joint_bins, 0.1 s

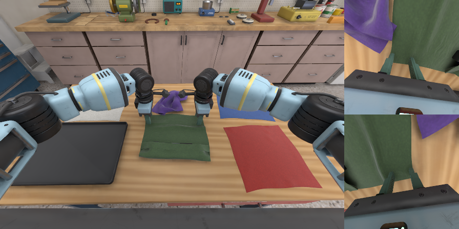R joints 100 22 -88 75 80 -85 -36, 568 -124 876, -1 -1 -100, 100 0 -1, 40. L joints 99 20 -87 73 79 -85 -37, 572 108 876, 0 0 -100, -100 1 0, 40. Torso joints 447. Base. Head 0 49. Camera 168 0 1358, 66 0 -75, 0 -100 0

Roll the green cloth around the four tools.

127 128 128 128 128 129 128 92 128 128 128 128 128 128 128 92 128 128 128 128 128 128
